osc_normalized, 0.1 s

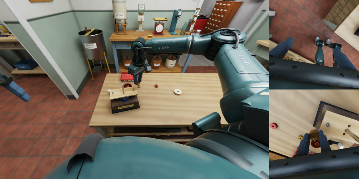R 487 -214 170, 0 0 -100, -35 94 1, 25. L 421 292 300, 0 0 -100, 0 -100 0, 110. Base. Head -23 46. Camera 104 -31 533, 64 -27 -72, -39 -92 0

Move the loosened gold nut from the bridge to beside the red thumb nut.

[0.070, -0.113, -0.062, -0.001, -0.003, -0.228, 0.99, 0.000, 0.000, 0.000, 0.000, 0.000, 0.000, -1.00, 0.000, 0.000, 0.000, 0.000, 0.000]
